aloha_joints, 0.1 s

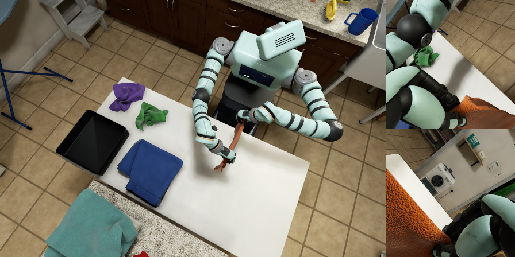R joints 93 14 -15 53 107 -105 -16, 633 57 1025, 10 22 -97, -1 98 22, 1, tips 13 22 103, 17 36 103, 4 36 104. L joints 107 60 -63 114 138 -83 14, 420 38 1028, 0 13 -99, 0 99 13, 0, tips 11 -27 105, 18 -39 104, 3 -41 106. Torso joints 160. Base. Camera 927 10 2014, -34 -16 -93, -45 89 1
[1.869, 1.039, -1.093, 1.982, 2.403, -1.451, 0.248, 0.00, 0.011, -0.027, 0.105, 0.018, -0.039, 0.104, 0.003, -0.041, 0.106, 1.626, 0.252, -0.264, 0.917, 1.870, -1.832, -0.272, 0.02, 0.013, 0.022, 0.103, 0.017, 0.036, 0.103, 0.004, 0.036, 0.104, 0.160, 0.000, 0.000, 0.000]

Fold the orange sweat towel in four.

[1.860, 1.118, -1.070, 1.990, 2.475, -1.498, 0.206, 0.00, 0.018, -0.068, 0.082, 0.014, -0.015, 0.089, 0.005, -0.026, 0.097, 1.695, 0.201, -0.263, 0.811, 1.833, -1.777, -0.316, 0.00, 0.017, 0.058, 0.086, 0.014, 0.015, 0.089, 0.005, 0.025, 0.097, 0.160, 0.000, 0.000, 0.000]
